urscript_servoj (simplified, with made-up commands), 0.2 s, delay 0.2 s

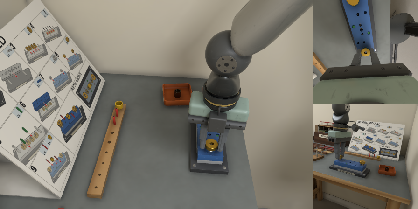R joints 20 29 6 119 -5 32 87, 465 -111 65, 0 0 -100, -99 12 0, 27. Torso joints 556. Base. Camera 546 321 532, 7 -76 -64, -100 -9 0
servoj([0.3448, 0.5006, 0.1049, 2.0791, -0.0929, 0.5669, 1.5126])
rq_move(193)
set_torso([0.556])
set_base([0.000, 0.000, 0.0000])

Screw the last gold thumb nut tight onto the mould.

servoj([0.1682, 0.5009, -0.1093, 2.0773, 0.1002, 0.5679, 2.2257])
rq_move(170)
